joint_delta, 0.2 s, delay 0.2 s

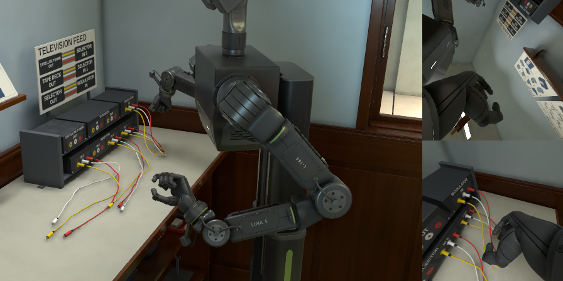R joints -37 38 67 86 42 -69 87, 188 -738 182, 63 1 -78, -45 -80 -38, 11, tips 14 23 90, 14 56 92, 6 37 63, -8 34 56, -17 32 50. L joints -49 10 1 126 -24 58 -43, 288 159 290, 91 3 41, 17 88 -44, 11, tips 14 -23 91, 14 -56 92, 6 -37 63, -8 -34 56, -18 -33 50. Torso joints 842. Base. Camera 425 1417 892, -21 -91 -36, -98 21 3

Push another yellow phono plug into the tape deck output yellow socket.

R499499500504499498502501t500500500i500501500m500500500r500500500l500500500 L501501502499502501501500t500501500i500500500m500500500r500500499l501500499 B506510501
